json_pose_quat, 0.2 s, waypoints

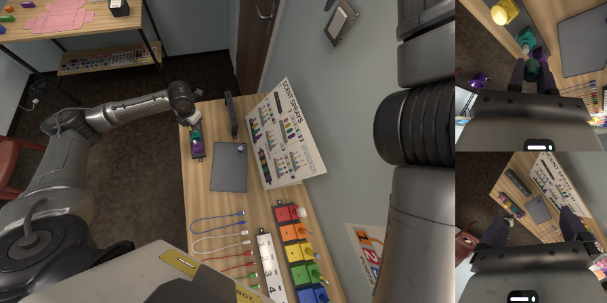R 641 45 591, 22 10 -97, 0 -99 -10, 94. L 467 303 178, 0 0 -100, -19 -98 0, 26. Base. Head 24 69. Camera 211 23 750, 33 15 -93, 40 -91 0
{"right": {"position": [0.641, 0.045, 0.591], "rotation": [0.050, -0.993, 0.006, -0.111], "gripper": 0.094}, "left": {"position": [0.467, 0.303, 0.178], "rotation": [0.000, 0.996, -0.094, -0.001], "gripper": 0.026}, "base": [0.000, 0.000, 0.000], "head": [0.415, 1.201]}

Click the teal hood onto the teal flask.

{"right": {"position": [0.640, 0.044, 0.591], "rotation": [0.053, -0.992, 0.004, -0.111]}, "left": {"position": [0.472, 0.314, 0.153], "rotation": [0.000, 0.996, -0.095, -0.001], "gripper": 0.001}}
